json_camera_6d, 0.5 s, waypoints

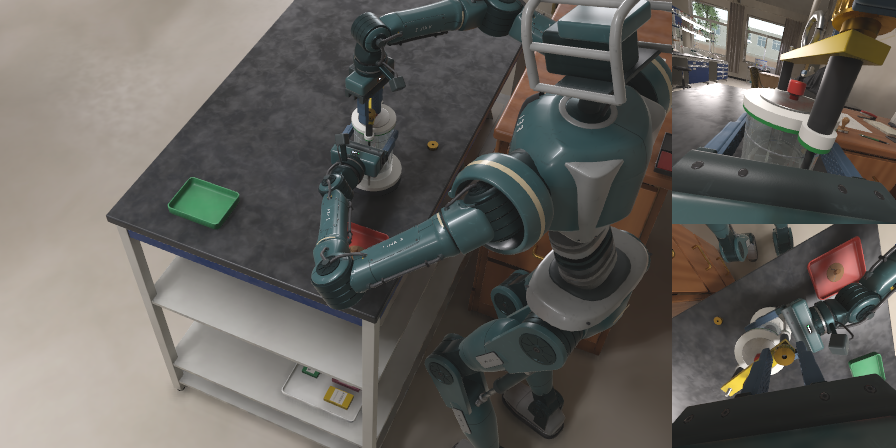R 73 -239 1736, 3 65 76, -62 61 -50, 34. L 88 -216 1855, 42 -70 57, 91 30 -30, 89. Base. Camera 1415, -3 -65 -76
{"right": {"position": [0.073, -0.239, 1.736], "rotation": [0.785, 0.457, -0.419, -0.619, 0.609, -0.496], "gripper": 0.034}, "left": {"position": [0.088, -0.216, 1.855], "rotation": [-0.035, -0.642, -0.766, 0.905, 0.304, -0.297], "gripper": 0.089}, "base": [0.000, 0.000, 0.000]}

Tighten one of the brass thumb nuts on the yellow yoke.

{"right": {"position": [0.073, -0.239, 1.736], "rotation": [0.835, 0.398, -0.380, -0.549, 0.643, -0.533], "gripper": 0.018}, "left": {"position": [0.089, -0.216, 1.856], "rotation": [-0.034, -0.645, -0.763, 0.905, 0.304, -0.297], "gripper": 0.080}, "base": [0.000, 0.000, 0.000]}
